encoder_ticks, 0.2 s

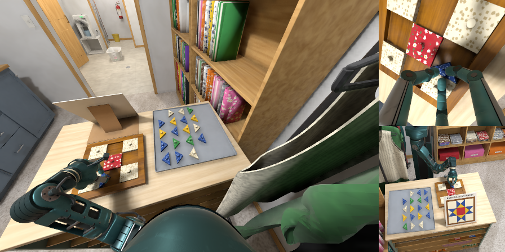R joints -72 30 119 -51 -104 -152, 335 369 890, 32 5 -95, -93 -16 -32, 16, tips 0 -15 151, 15 9 151, -14 8 151. Torso joints 525. Base. Camera 110 -1 1421, 69 -1 -72, -2 -100 0
1233,2385,3403,1463,869,317,16,0,-15,151,15,9,151,-14,8,151,525,0,0,2048

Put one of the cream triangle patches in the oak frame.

1261,2422,3386,1480,860,295,21,0,-19,153,17,10,152,-16,9,152,525,0,0,2048
